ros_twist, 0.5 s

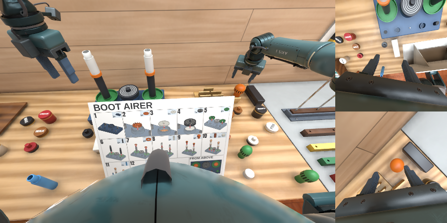R 662 -420 126, 31 -17 -94, -52 -85 -1, 70. L 459 282 302, 0 1 -100, -38 -93 0, 62. Base. Head -3 49. Camera 107 -5 529, 65 -4 -76, -6 -100 0

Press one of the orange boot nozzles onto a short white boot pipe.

right_twist: {linear: {x: 0.002, y: -0.038, z: -0.027}, angular: {x: 0.01, y: 0.01, z: -0.09}}
right_gripper: {position: 0.070}
left_twist: {linear: {x: 0.000, y: 0.000, z: 0.000}, angular: {x: 0.00, y: 0.00, z: 0.00}}
left_gripper: {position: 0.062}
cmd_vel: {linear: {x: 0.000, y: 0.000}, angular: {z: 0.000}}
head: {pan: 0.00, tilt: 0.00}
